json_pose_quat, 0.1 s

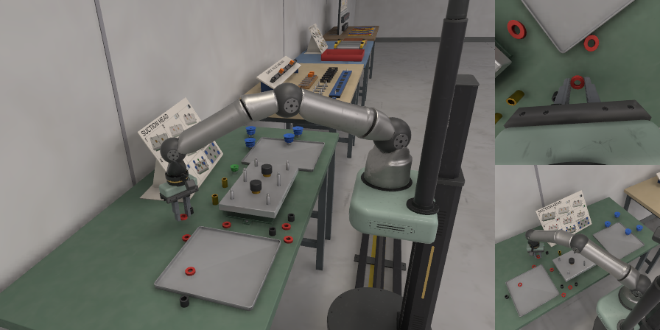R 637 351 44, 0 0 -100, 48 88 0, 26. Base. Camera 60 1218 700, 33 -84 -44, -94 -35 -5
{"arm": {"position": [0.637, 0.351, 0.044], "rotation": [0.002, 0.248, 0.969, 0.001], "gripper": 0.026}, "base": [0.000, 0.000, 0.000]}

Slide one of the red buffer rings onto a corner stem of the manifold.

{"arm": {"position": [0.608, 0.327, 0.077], "rotation": [0.001, 0.248, 0.969, 0.000], "gripper": 0.000}}
